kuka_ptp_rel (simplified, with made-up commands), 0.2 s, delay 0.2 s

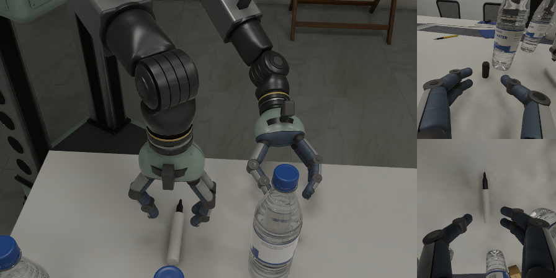R joints 26 79 160 0 -79 -54, 564 -418 74, 0 0 -100, 88 48 0, 49, tips 0 -34 145, 12 33 146, -12 33 146. L joints -26 63 212 101 -26 -22, 689 -263 52, 56 -76 -34, -81 -59 0, 49, tips 0 34 145, 12 -32 146, -12 -32 146. Torso joints 683. Camera 830 -766 624, -38 63 -68, 85 52 1

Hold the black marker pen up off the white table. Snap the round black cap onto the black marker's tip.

R: PTP_REL {A1 -0.01, A2 -1.89, A3 3.8, A4 0.00, A5 1.89, A6 0.01}
R: GRIP(30.2)
R: SET_thumb({thumb_x 0.0, thumb_y 5.7, thumb_z 0.1})
R: SET_index({index_x 0.0, index_y -6.4, index_z 0.0})
R: SET_middle({middle_x 0.0, middle_y -6.4, middle_z 0.0})
L: PTP_REL {A1 -0.75, A2 -0.05, A3 18.5, A4 0.72, A5 0.65, A6 -0.41}
L: GRIP(37.4)
L: SET_thumb({thumb_x 0.0, thumb_y -3.0, thumb_z 0.1})
L: SET_index({index_x 0.0, index_y 2.2, index_z 0.0})
L: SET_middle({middle_x 0.0, middle_y 2.2, middle_z 0.0})
